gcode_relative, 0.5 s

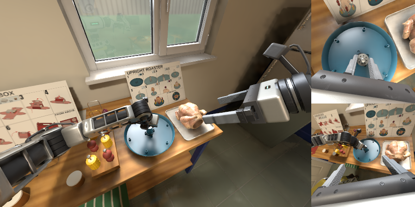R 354 -135 352, 37 63 -68, 80 -59 -11, 110. L 482 83 86, 39 -4 -92, -12 -99 0, 32. Base. Head 6 41. Camera 124 9 557, 75 8 -66, 11 -99 0

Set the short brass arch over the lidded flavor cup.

T2 G91 G1 X-6.9 Y8.0 Z25.5 A0.1 B0.0 C0.5 S32.3
